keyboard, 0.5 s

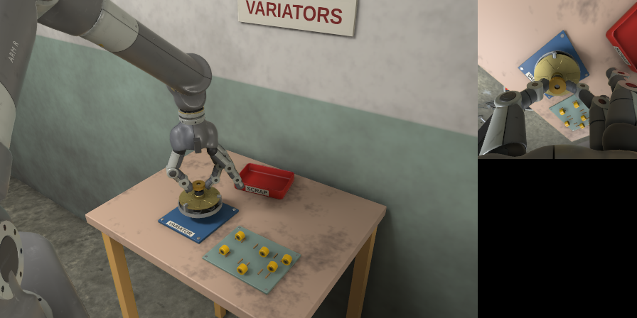R -117 563 856, 0 100 0, 97 0 24, 26, tips 0 -26 175, 30 97 175, 0 23 177, -30 100 174. Camera 665, -1 50 87, 100 3 0

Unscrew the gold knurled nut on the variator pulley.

> r1 q60 x15 index 0 -1 0 ring 0 -4 2
